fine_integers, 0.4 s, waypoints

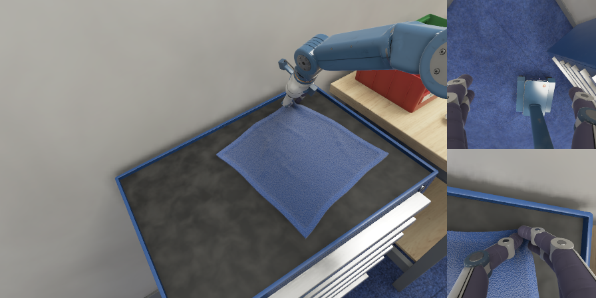R 531 -777 980, 21 -35 -91, -56 -81 18, 0, tips 0 -7 146, 12 3 147, -12 16 148. L 660 227 1215, 1 0 -100, 0 -100 0, 126, tips 0 75 145, 12 -74 147, -12 -74 147. Camera 484 -80 1584, 26 -60 -76, -96 -25 -13
53120,-77658,98015,27123,-7952,4482,0,0,-724,14619,1152,342,14721,-1151,1590,14843,66025,22663,121516,31392,-18,102,12610,0,7515,14544,1152,-7409,14653,-1151,-7409,14653

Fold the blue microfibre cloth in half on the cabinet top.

52758,-76720,100310,27456,-7200,3965,0,0,2383,12609,1152,-2157,13270,-1152,-1299,13450,66102,22467,121456,31409,-18,71,12610,0,7515,14544,1151,-7409,14653,-1152,-7409,14653
